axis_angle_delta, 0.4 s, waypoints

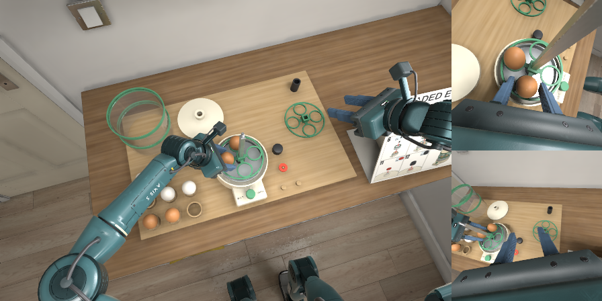R 518 -198 1158, 67 26 -69, 36 -93 0, 44. L 536 75 969, 5 -53 -85, -98 -17 5, 51. Base. Camera 293 134 1682, 35 -8 -93, -28 -96 -2

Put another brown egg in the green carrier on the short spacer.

right position: 0.0 0.0 0.0; rotation: -0.54 -0.23 -0.81 0.2
left position: -0.1 0.2 0.6; rotation: 0.46 0.28 -0.84 0.6; gripper: 5.5
base: 0.0 0.0 0.0
